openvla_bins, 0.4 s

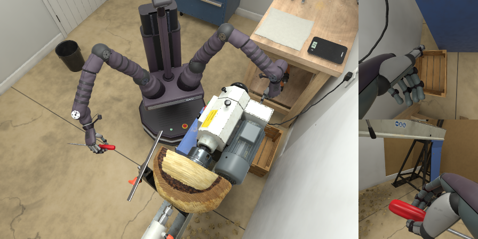R -449 167 1428, 47 57 67, -9 79 -61, 22, tips 16 21 140, 21 59 141, 5 59 140, -12 55 136, -27 56 121. L 565 -175 1549, -2 4 100, -16 -99 4, 0, tips 71 -109 89, 19 -32 123, 5 -34 124, -10 -33 119, -27 -42 114. Camera 2053, -3 -48 -88

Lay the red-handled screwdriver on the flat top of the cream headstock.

127 113 102 128 128 128 17 128 128 128 128 128 128 128 128 128 128 128 128 128 128 128 128 114 102 128 128 128 0 128 128 128 128 128 128 128 128 128 128 128 128 128 128 128
